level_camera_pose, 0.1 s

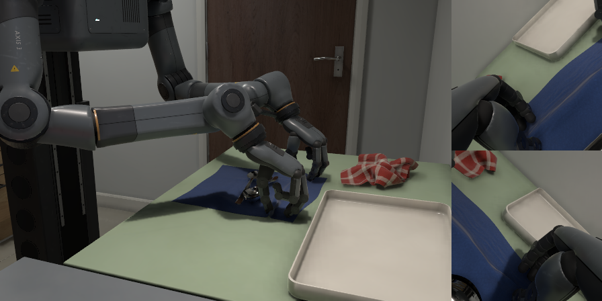R 106 316 762, 0 100 0, 97 0 -22, 21, tips 16 24 124, 25 62 125, 6 61 124, -13 41 67. L 190 316 967, 0 100 -1, -84 1 55, 19, tips 16 -25 124, 25 -61 125, 6 -60 125, -13 -40 67. Base. Camera 333, 0 26 97, 100 0 0
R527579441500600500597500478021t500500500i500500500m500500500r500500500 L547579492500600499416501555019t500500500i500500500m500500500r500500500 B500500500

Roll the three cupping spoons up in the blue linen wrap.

R527581440499600499597500478012t501506500i500495500m500495500 L548580492500600499416501554010t500495500i499505500m500505500
